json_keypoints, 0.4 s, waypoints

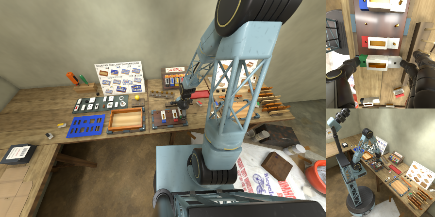R 493 31 87, 0 0 -100, 100 8 0, 109, tips 0 -68 176, 30 95 176, 0 64 178, -30 95 176. Base. Head -2 56. Camera 11 200 858, 56 -2 -83, -4 -100 0
{"arm": {"points": [492.2, 31.3, 207.0, 428.3, 26.1, 86.8, 556.9, 36.4, 87.2], "thumb": [0.0, -68.0, 176.2], "index": [30.3, 95.0, 176.0], "middle": [0.0, 64.3, 178.3], "ring": [-30.3, 95.0, 176.0]}, "base": [0.0, 0.0, 0.000], "head": [-0.039, 0.979]}

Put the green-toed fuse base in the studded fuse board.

{"arm": {"points": [492.1, 31.1, 205.0, 435.4, 26.6, 84.8, 549.7, 35.8, 85.2], "thumb": [0.0, -36.9, 175.5], "index": [30.3, 95.4, 175.9], "middle": [0.0, 17.3, 172.3], "ring": [-30.3, 95.4, 175.9]}}
